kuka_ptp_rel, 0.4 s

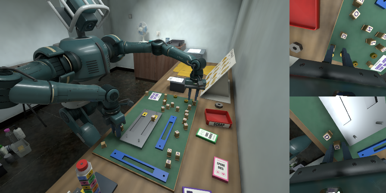R joints 108 53 -125 126 -94 67 1, 356 -211 40, 1 0 -100, 94 -34 1, 26. L joints 93 18 -108 46 -76 80 -54, 625 194 71, 0 0 -100, -99 -17 0, 26. Torso joints 339. Base. Camera 697 -571 511, -40 77 -51, 89 45 -2

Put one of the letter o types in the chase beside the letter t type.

R: PTP_REL {A1 -0.06, A2 0.08, A3 -0.05, A4 0.16, A5 -0.19, A6 -0.01, A7 0.13}
R: GRIP(0.0)
